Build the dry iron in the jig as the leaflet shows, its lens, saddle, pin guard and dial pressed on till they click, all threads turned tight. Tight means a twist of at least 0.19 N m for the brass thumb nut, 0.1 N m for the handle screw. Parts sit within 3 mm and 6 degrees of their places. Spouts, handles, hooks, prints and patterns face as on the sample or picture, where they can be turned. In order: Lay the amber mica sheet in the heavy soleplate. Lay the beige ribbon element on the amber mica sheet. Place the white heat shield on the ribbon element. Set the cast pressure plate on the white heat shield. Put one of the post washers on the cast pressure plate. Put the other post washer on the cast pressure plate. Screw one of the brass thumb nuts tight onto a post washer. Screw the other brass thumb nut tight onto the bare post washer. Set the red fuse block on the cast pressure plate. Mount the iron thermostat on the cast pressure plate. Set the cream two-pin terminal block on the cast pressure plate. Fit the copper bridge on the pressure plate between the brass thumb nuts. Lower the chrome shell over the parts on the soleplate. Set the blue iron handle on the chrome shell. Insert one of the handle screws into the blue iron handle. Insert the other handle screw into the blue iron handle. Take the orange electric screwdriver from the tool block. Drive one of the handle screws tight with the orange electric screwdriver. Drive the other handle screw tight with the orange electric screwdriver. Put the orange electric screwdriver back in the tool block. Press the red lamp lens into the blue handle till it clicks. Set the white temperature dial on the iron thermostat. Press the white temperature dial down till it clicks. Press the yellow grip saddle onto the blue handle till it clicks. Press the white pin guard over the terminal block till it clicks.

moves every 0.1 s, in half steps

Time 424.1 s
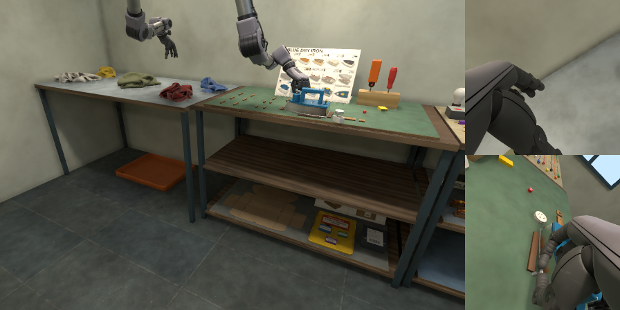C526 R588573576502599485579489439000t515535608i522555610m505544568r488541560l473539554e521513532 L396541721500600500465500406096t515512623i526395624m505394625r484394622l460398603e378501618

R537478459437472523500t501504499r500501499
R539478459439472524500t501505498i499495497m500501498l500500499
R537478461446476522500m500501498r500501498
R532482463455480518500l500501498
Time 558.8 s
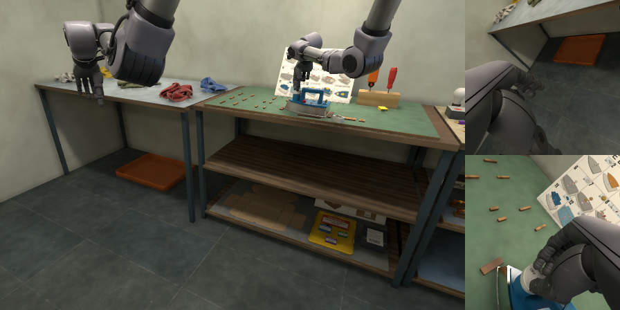C526 R577561561499600500507500600012t514532625i522559625m505559624r489540566l473538559e598521458 L389555468500600500547500412096t515512623i526395624m505394625r484394622l460398603e453515386

R502528494
R502534492t501503499i500503501
R502538492m500503502
Rt501509498i500501500m500500501
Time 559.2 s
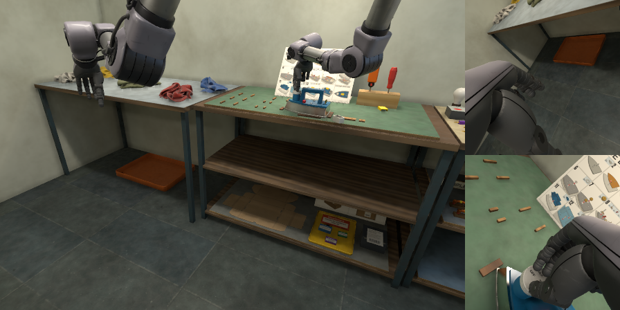C526 R577562562499600500506500600013t514529624i521557624m505558624r489540566l473538559e598521458 L389555468500600500547500412096t515512623i526395624m505394625r484394622l460398603e454515386

R501540490t502518495i500497499m500496498r500500498l500500498
Rt503527491i499492497m500491496r500500497
Rt504529489i499490496m500491495l500500497
Rt505527490m500494497r500500497
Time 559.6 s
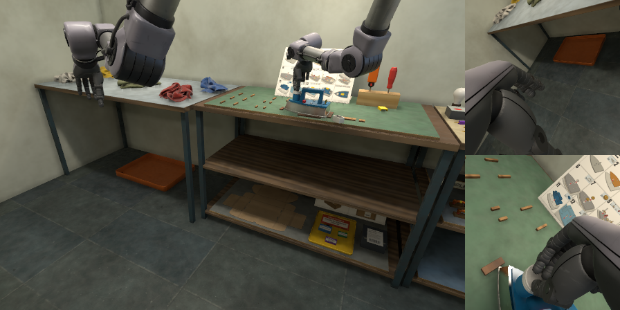C526 R577562561499600499506501600002t512534623i521551622m505550621r489540563l473538557e598521459 L389555467500600500547500412096t515512623i526395624m505394625r484394622l460398603e454515386

Rt503500502i501509504m500510505r500500503l500500502
Rt504498503l500500503
R503536497t504497503i501510504m500510504
Rt504502501
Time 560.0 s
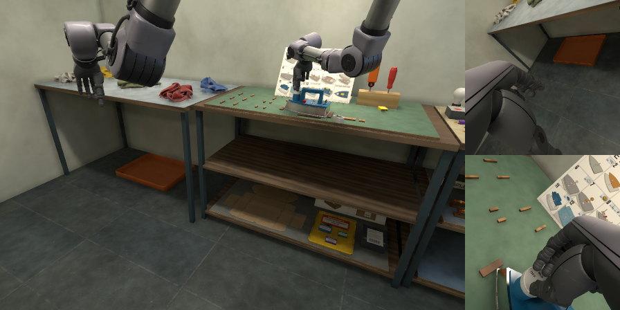C526 R577562562499600499506501600015t513529625i521559625m505559625r489540566l473538559e598521459 L389555468500600500547500412096t515512623i526395624m505394625r484394622l460398603e454515386

R503538484t504505500i500502500
R503530484t504506500
R502520486t504506499
R501508488t504506499
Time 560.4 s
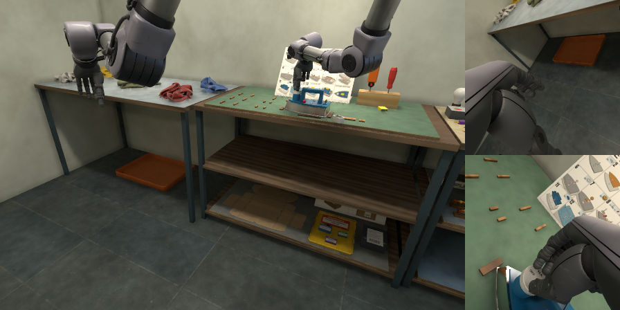C526 R577561562499600499506501600014t514531625i522561625m505560625r489540566l473538559e598521459 L389555468500600500547500412096t515512623i526395624m505394625r484394622l460398603e453515386

R500498492
R499494498
R499490502t500501499
R499492502t498498500
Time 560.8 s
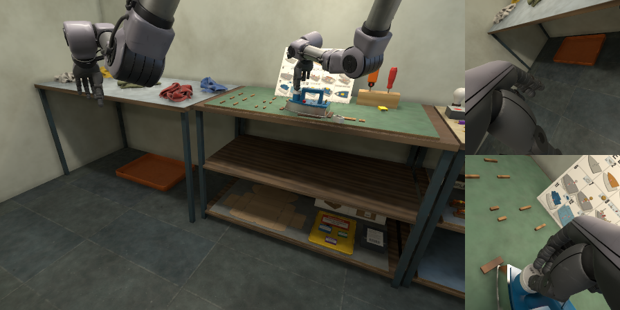C526 R577560560499600499507501600009t518536624i522561625m505560625r489540566l473538559e598521458 L389555467500600500547500412096t515512623i526395624m505394625r484394622l460398603e453515386

R500494500t497497500
hold
hold
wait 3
R501502498
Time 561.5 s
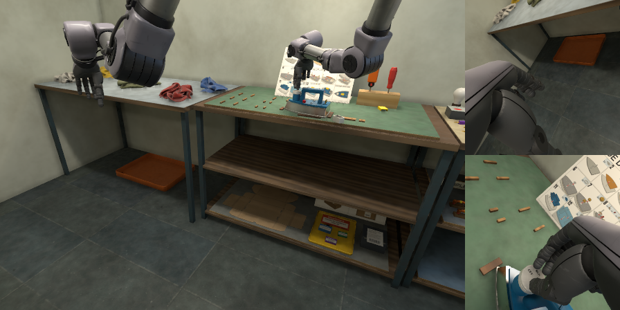C526 R577560560500600500507500600012t515533624i522561625m505560625r489540566l473538559e599521458 L389555467500600500547500412096t515512623i526395624m505394625r484394622l460398603e453515386

hold
R500502500
hold
hold
R505488497t500498500i500502500m500502500
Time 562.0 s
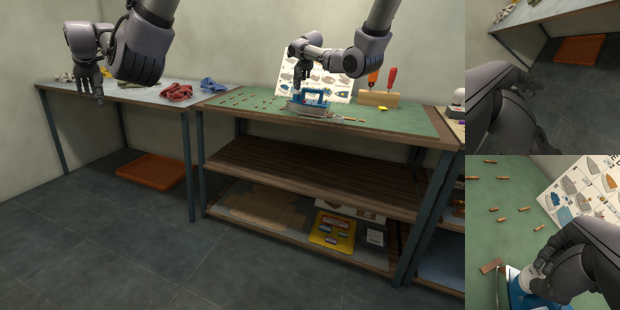C526 R577560560499600500507500600012t515533624i522561625m505560625r489540566l473538559e599521458 L389555467500600500547500412096t515512623i526395624m505394625r484394622l460398603e453515386

R508474494t500494500i501505500m500506500
R512468493t500491500i501509500m500509500
R512470495t500489500i501510500m500511500
R507478496t500490500i501510500m500510500
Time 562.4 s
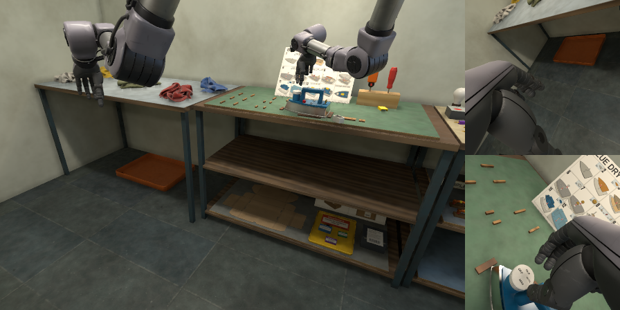C526 R580554559500600500507500600029t515525624i522569625m505569625r489540566l473538559e601521458 L389555467500600500547500412096t515512623i526395624m505394625r484394622l460398603e453515386

R502486499t500493500
R502494499
hold
hold
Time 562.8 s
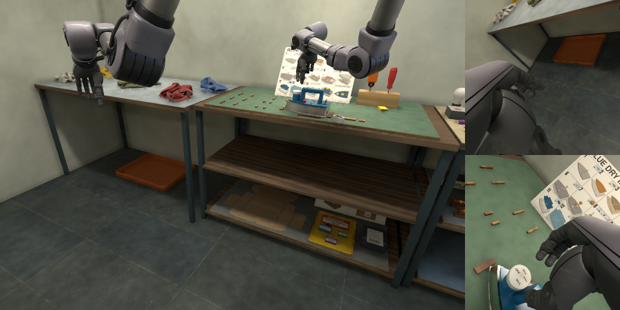C526 R580552559500600500507500600042t515518624i523575625m505576625r489540566l473538559e602521458 L389555467500600500547500412096t515512623i526395624m505394625r484394622l460398603e453515386

hold
hold
B498493505
B494481514
R504498501 B490466525
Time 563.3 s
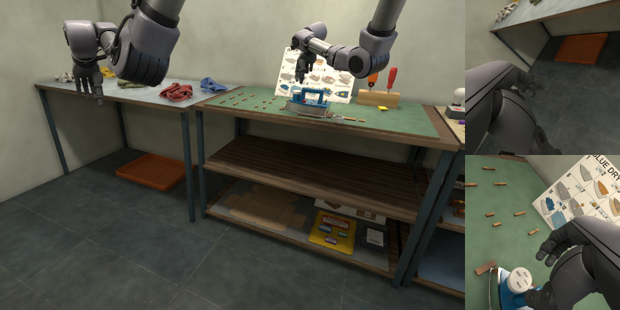C526 R580552560499600500504500600042t515518624i523575625m505576625r489540566l473538559e604521460 L391554464500600500549500413096t515512623i526395624m505394625r484394622l460398603e457515385

B487454533
B485445539
B484441542
B484440543
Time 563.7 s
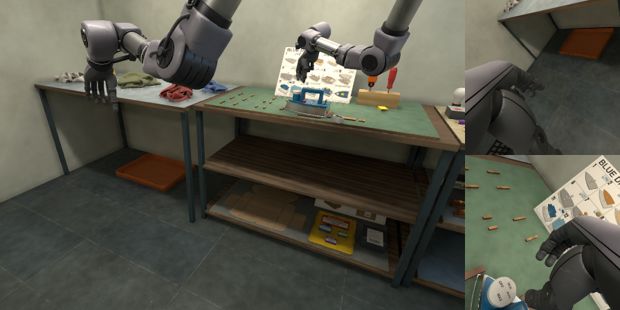C526 R583552567500600500494500600042t515518624i523575625m505576625r489540566l473538559e618521470 L405555453500600500557500418096t515512623i526395624m505394625r484394622l460398603e479515380

B485443541
B487448538
B489458531
B492469523
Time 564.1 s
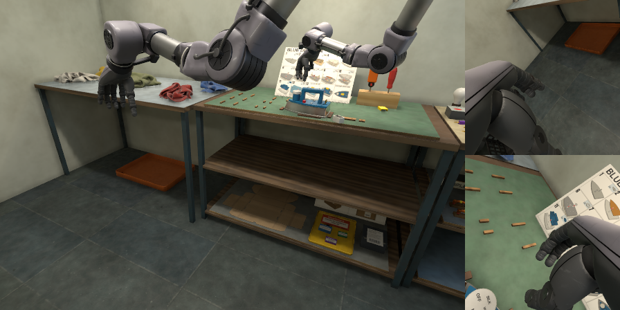C526 R586552576500600500482500598042t515518624i523575625m505576625r489540566l473538559e630521482 L422555441500600500567500426096t515512623i526395624m505394625r484394622l460398603e502515378

B495483513
hold
hold
hold
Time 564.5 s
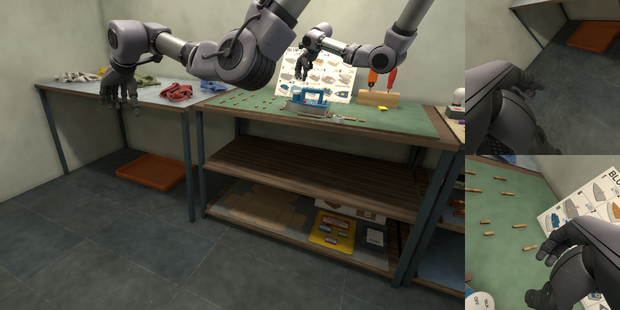C526 R585552577500600499481500598042t515518624i523575625m505576625r489540566l473538559e632521485 L423555439500600500568500426096t515512623i526395624m505394625r484394622l460398603e507515378

hold
hold
hold
hold
R520504497500508500500
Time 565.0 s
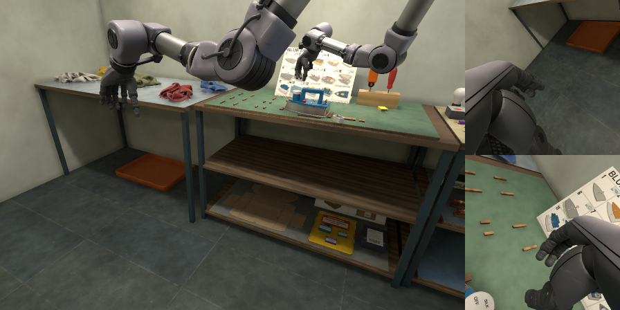C526 R585552577500600500481500598042t515518624i523575625m505576625r489540566l473538559e632521485 L423555440500600500568500426096t515512623i526395624m505394625r484394622l460398603e507515378

R542510493500516500500
R570518489500528500500
R591522487500540500500
R604524487500552500500
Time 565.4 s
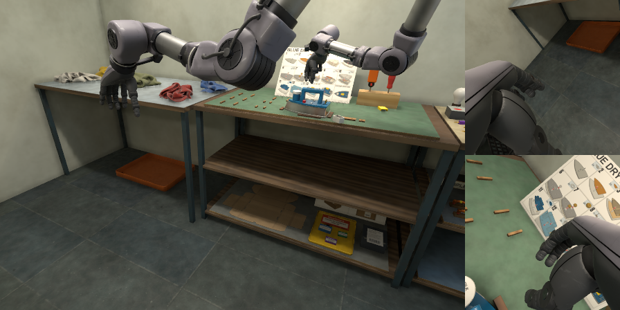C526 R598555575499600500500500600042t515518624i523575625m505576625r489540566l473538559e642522482 L423555440500600500568500426096t515512623i526395624m505394625r484394622l460398603e507515378

R606524487500558500500
R606526487499562498500
R608526486499566498500
R606524485501568498500
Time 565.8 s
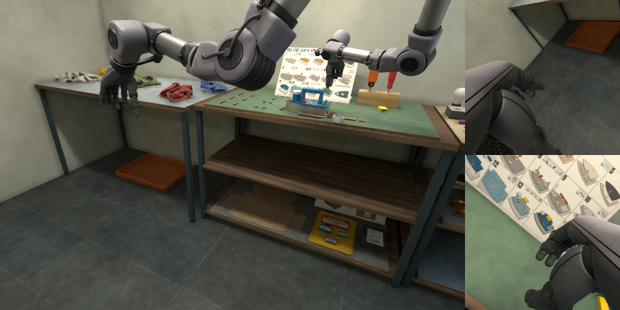C526 R621560572499600500543501590042t515518624i523575625m505576625r489540566l473538559e655521480 L423555440500600500568500426096t515512623i526395624m505394625r484394622l460398603e507515378

R608524486501572498500
R606524485498572499500
R604524487498572499500
R608526486499572498500
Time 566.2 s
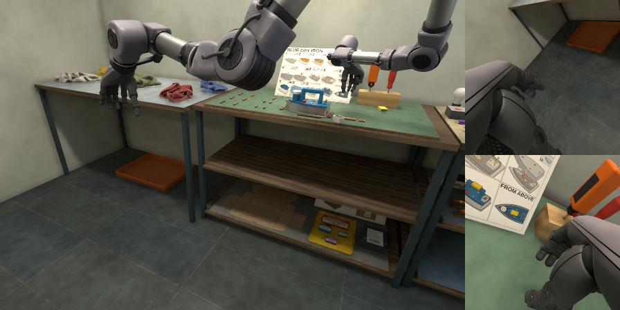C526 R643565568499600500582501557042t515518624i523575625m505576625r489540566l473538559e664517482 L423555440500600500568500426096t515512623i526395624m505394625r484394622l460398603e507515378

R608526486501570498500
R606526485500564500500
R604524487498560499500
R595520488499552498500
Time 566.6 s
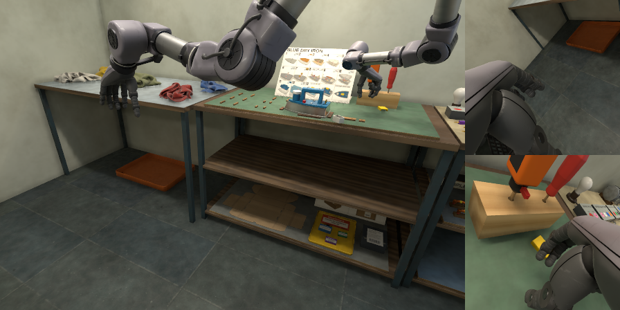C526 R663570565499600500598501518042t515518624i523576625m505576625r489540566l473538559e673511486 L423555440500600500568500426096t515512623i526395624m505394625r484394622l460398603e507515378

R587518488501544498500
R570516489500532500500
R556512494500522500500
R537508496500514500500
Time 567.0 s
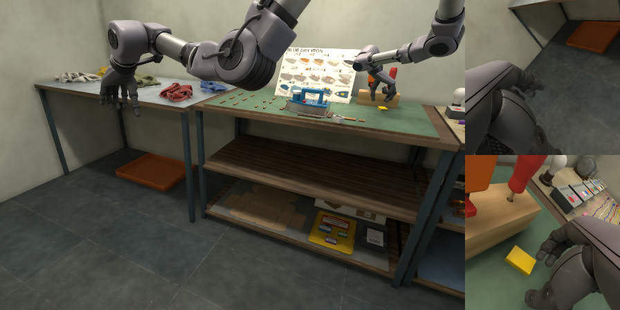C526 R681574563500600500599500487042t515518624i523576625m505576625r489540566l473538559e678506489 L424555439500600500568500426096t515512623i526395624m505394625r484394622l460398603e507515378

R520506495500508500500
R509502498
R504500501
R502500501
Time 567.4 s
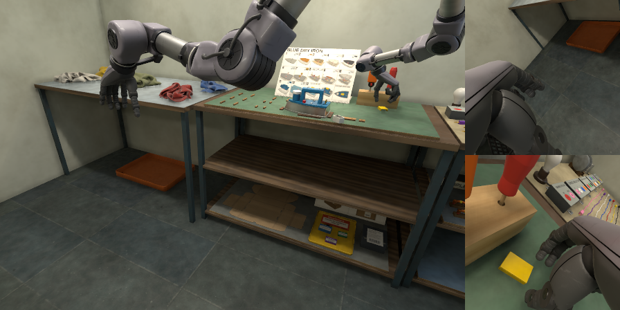C526 R684575562500600500599501483042t515518624i523576625m505576625r489540566l473538559e679505489 L423555439500600500568500426096t515512623i526395624m505394625r484394622l460398603e507515378

hold
hold
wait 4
R498498499
hold
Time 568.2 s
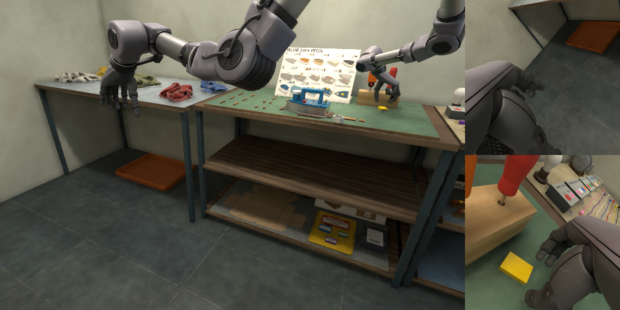C526 R684575562500600500599501483042t515518624i523576625m505576625r489540566l473538559e680505489 L423555440500600500568500426096t515512623i526395624m505394625r484394622l460398603e507515378

hold
hold
R509510511498502499500
R519522522
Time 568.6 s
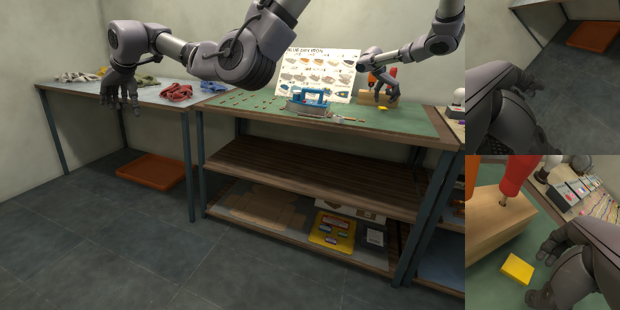C526 R685576564500600499598500483042t515518624i523576625m505576625r489540566l473538559e678505490 L424555439500600500568500426096t515512623i526395624m505394625r484394622l460398603e507515378

R521530527
R518534524
R513532514501500498500
R505528506
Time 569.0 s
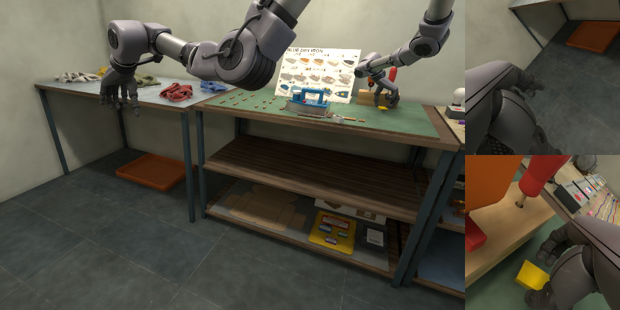C526 R689583568500600499598500482042t515518624i523576625m505576625r489540566l473538559e670508494 L423555440500600500568500426096t515512623i526395624m505394625r484394622l460398603e507515378

R502522501
R500516500
R500508500
hold
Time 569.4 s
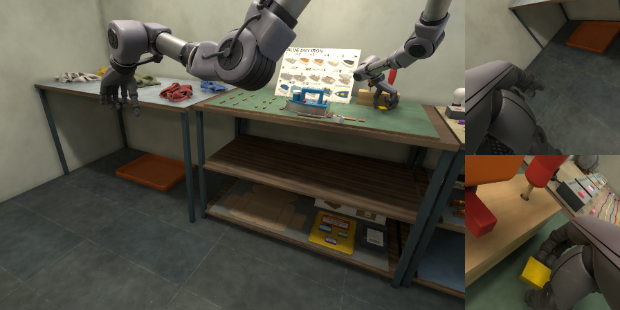C526 R689586568500600499598500483042t515518624i523576625m505576625r489540566l473538559e666509495 L423555440500600500568500426096t515512623i526395624m505394625r484394622l460398603e507515378

hold
Rt500503500i500499500m500499500
Rt500506500i500495500m500495500
Rt500509500i499492500m500492500
Rt500511500i499490500m500490500
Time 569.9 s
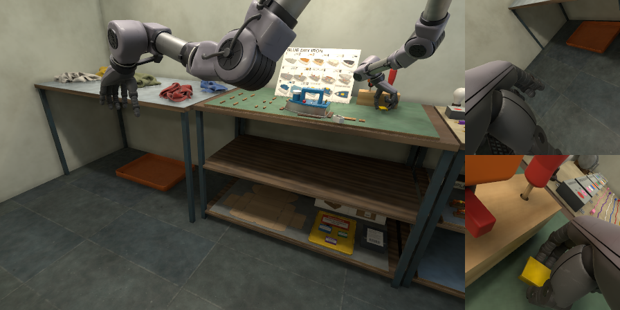C526 R689586568500600499598500483031t515524624i523570625m505570625r489540566l473538559e666509495 L423555440500600500568500426096t515512623i526395624m505394625r484394622l460398603e507515378

Rt500505499i500498500m500498500
Rt502522493i499491497m500492496r500500498l500500498
Rt505540481i499482493m500483491r500500497
Rt507549473i498474490m500476488l500500497
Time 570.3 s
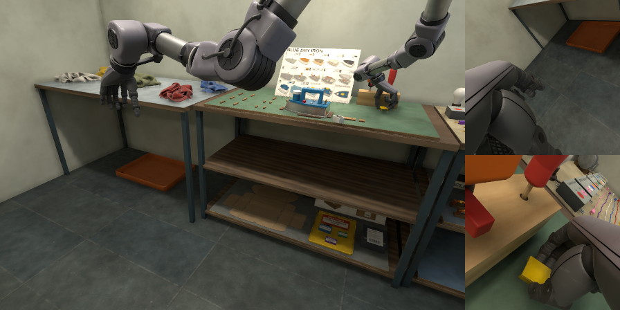C526 R689586568500600499598500482026t515528623i522569625m505569624r489541564l473538558e666509495 L423555439500600500568500426096t515512623i526395624m505394625r484394622l460398603e507515378

Rt507546474r500500497
R499490502t507547474i498472489m500474488r500500497l500500498
R500480500l500500498
R500470500t508547473r500500497l500500498
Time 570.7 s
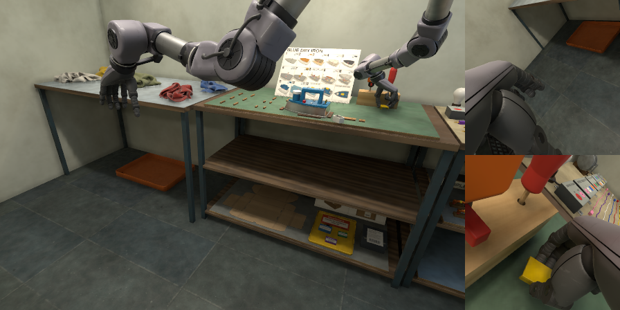C526 R689583568500600499598499482025t513528624i522568625m505569624r489541560l473538555e668508494 L423555440500600500568500426096t515512623i526395624m505394625r484394622l460398603e507515378

R500468500
R500472500r500501497l500501498
R500482500
R500492500
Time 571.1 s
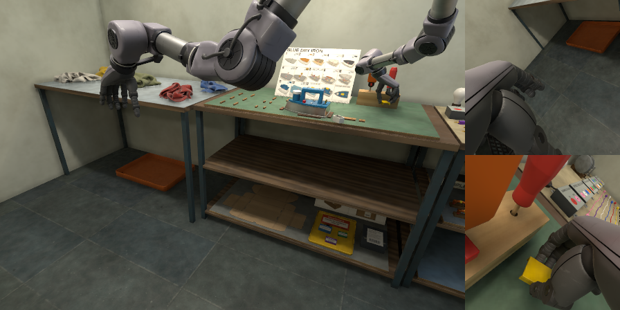C526 R689578568500600499598499483025t513528624i522568625m505569624r488541557l473539553e673506493 L423555440500600500568500426096t515512623i526395624m505394625r484394622l460398603e507515378

Rr500501498l500501498
R499498502
hold
hold
hold
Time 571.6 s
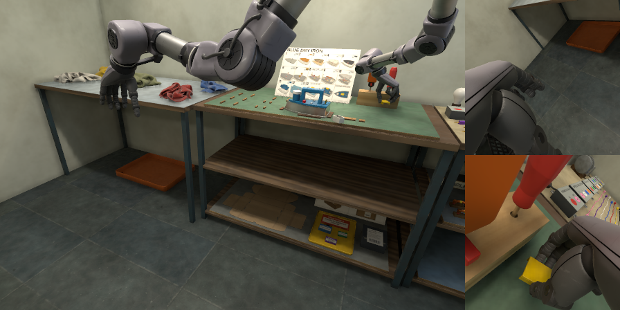C526 R689578568500600499598500483025t513528624i522568625m505569624r488542556l472539551e673506494 L423555440500600500568500426096t515512623i526395624m505394625r484394622l460398603e507515378

R488486497500496500500
R473468494500492500500
R457450490500484500500
R441436487502476501500t510547472r500501500l500501500
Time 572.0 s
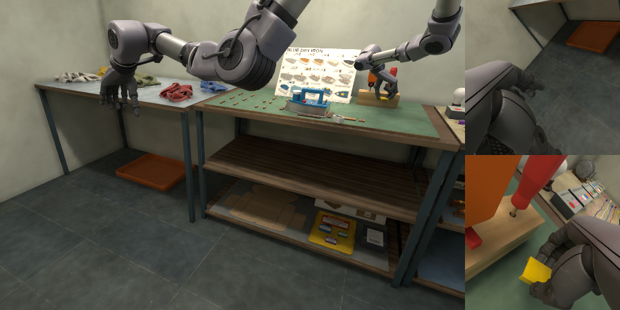C526 R684572567501600500599499488025t513528624i522568625m505569624r488542556l472539551e678505492 L423555440500600500568500426096t515512623i526395624m505394625r484394622l460398603e507515378

R432426484502468501500
R428426483499464502500
R423438484499464502500
R419450485499464502500
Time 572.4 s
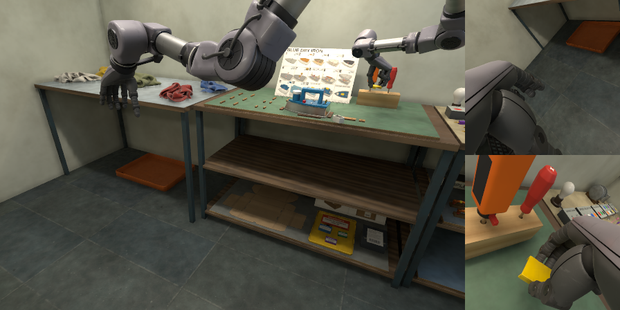C526 R669557564500600501599500513025t515528624i522568625m505568624r488543556l472540551e685501489 L424555440500600500568500426096t515512623i526395624m505394625r484394622l460398603e507515378

R414468481499462502500
R412480480499462502500
R410492480500462500500
R409498482502462501500
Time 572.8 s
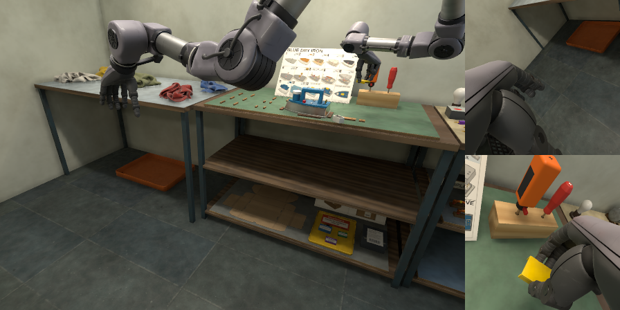C526 R653552560499600501593500536025t515528624i522568625m505568624r488543556l472540551e677510484 L424555439500600500568500426096t515512623i526395624m505394625r484394622l460398603e507515378

R408500481502462501500
R412500480502464501500
R406500481501464502500
R406502481501464502500
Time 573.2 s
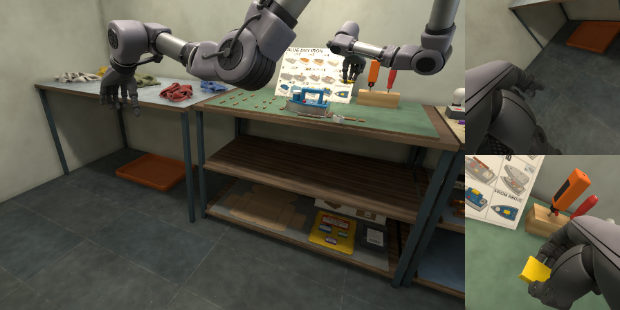C526 R631552556499600502578500562025t515528624i522568625m505568624r488543556l472540551e661521475 L423555440500600500568500426096t515512623i526395624m505394625r484394622l460398603e507515378

R400502479502462501500
R402502478502464501500
R408500479502470501500
R416500482499474502500
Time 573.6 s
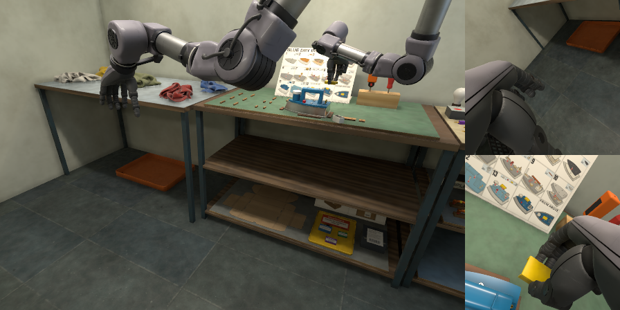C526 R611552552498600503560499580025t515528624i522568625m505568624r488543556l472540551e642527466 L423555439500600500568500426096t515512623i526395624m505394625r484394622l460398603e507515378

R433500487499480502500
R447500489500486500500
R467500492502492501500
R480502496
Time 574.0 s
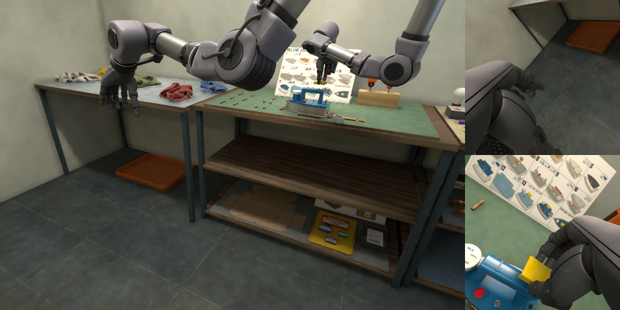C526 R599552550498600502551499586025t515528624i522568625m505568624r488543556l472540551e631528462 L423555440500600500568500426096t515512623i526395624m505394625r484394622l460398603e507515378

R492502498499498502500
hold
hold
R500500500
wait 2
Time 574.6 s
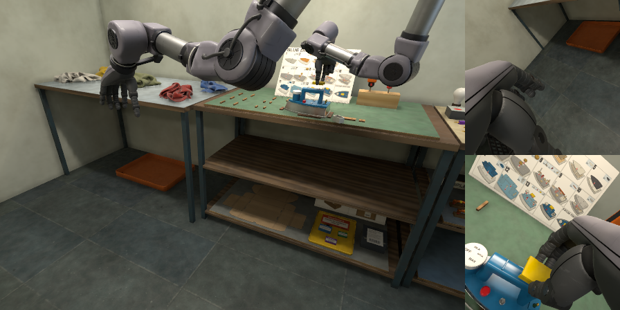C526 R598552549497600502550500587025t515528624i522568625m505568624r488543556l472540551e630528461 L423555440500600500568500426096t515512623i526395624m505394625r484394622l460398603e507515378

R488508505501498498500
R478516512501494498500
R478520512502494501500
R485518510502496501500
